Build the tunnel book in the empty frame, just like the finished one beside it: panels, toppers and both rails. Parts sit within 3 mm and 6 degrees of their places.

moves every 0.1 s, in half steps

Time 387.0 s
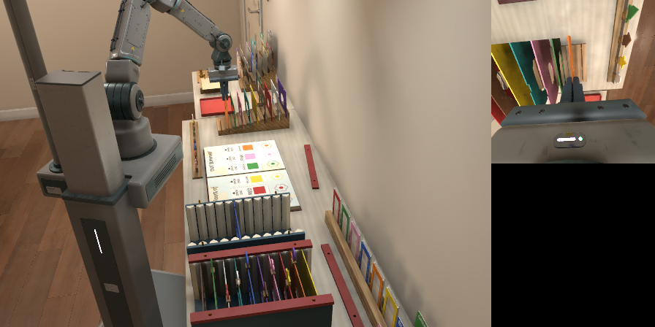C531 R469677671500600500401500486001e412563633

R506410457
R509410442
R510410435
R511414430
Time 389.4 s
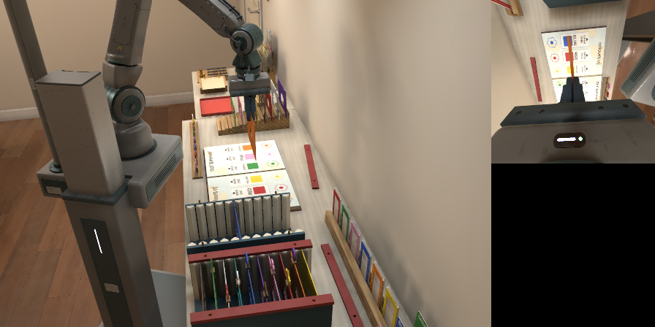C531 R496643547499600501401500486001e429541582

R524500391
R524500389
R522500390
R524500391
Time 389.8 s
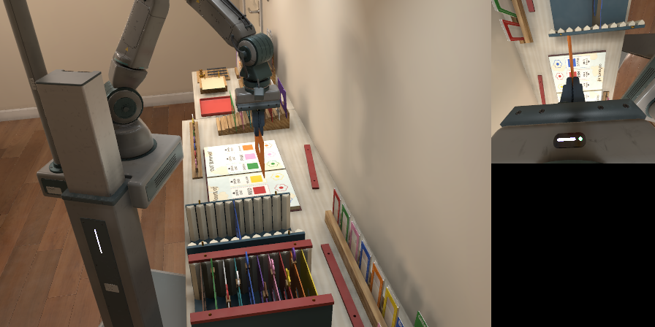C531 R502643524499600501401500486001e444547577

R524500391
R523500392
R523500392
R522502396
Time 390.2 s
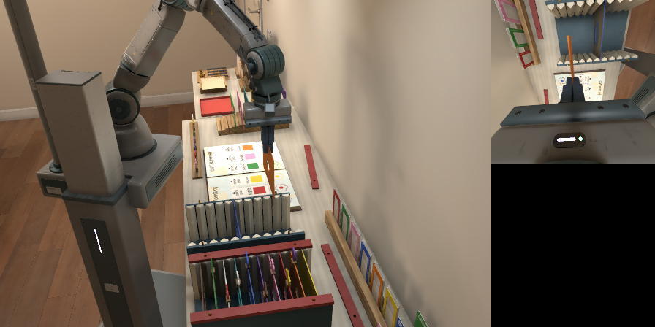C531 R507643500499600501401499486001e457555565

R519514412
R514526433
R509534461
R505534483
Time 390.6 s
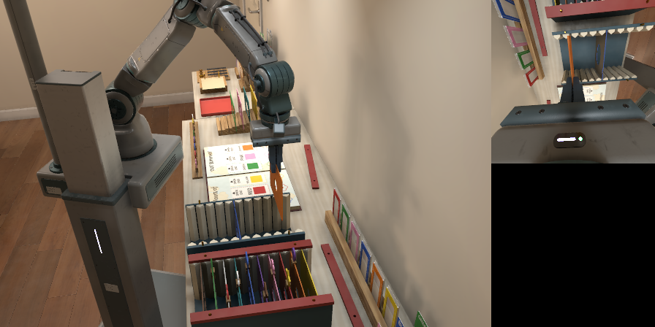C531 R511648485499600501401499486001e465563554

R501522496
hold
hold
hold
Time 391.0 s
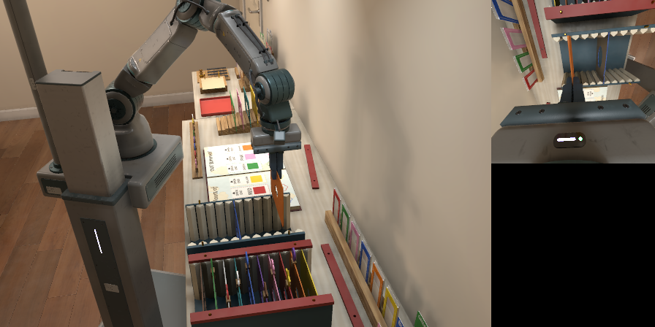C531 R511651485500600500401500486001e466564554

hold
R500510500
R499522498
R499532498
R499538498499500498500
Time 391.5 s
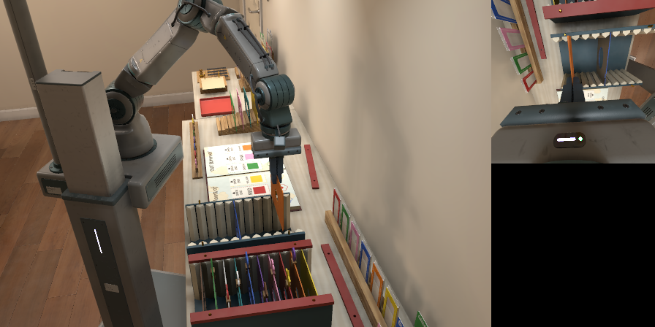C531 R511655485500600500401500486001e467565553

R498548501
R498558501
R500570500
R500578500
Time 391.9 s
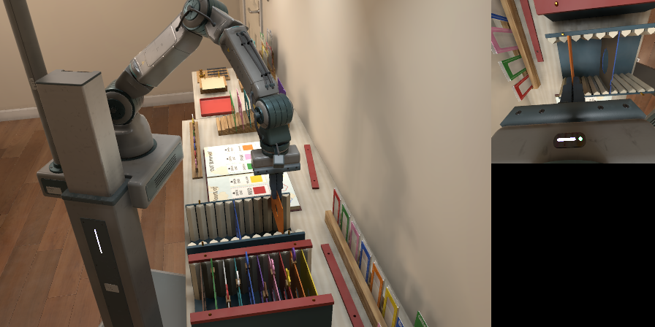C531 R510667484500600500401500486001e470569551

R500578500e529538492
R500570500
R500554500
R498534501
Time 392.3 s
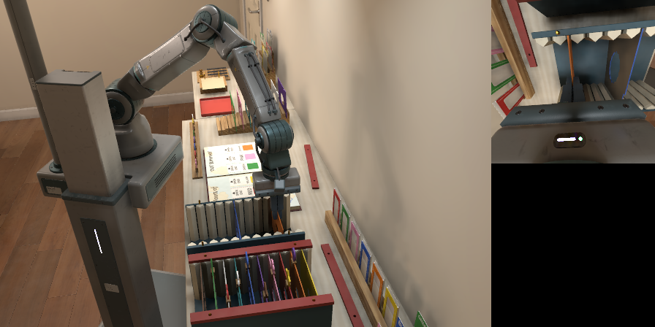C531 R511682485500600500401500486001e476576549

R498516501
hold
hold
R498500501500500500513
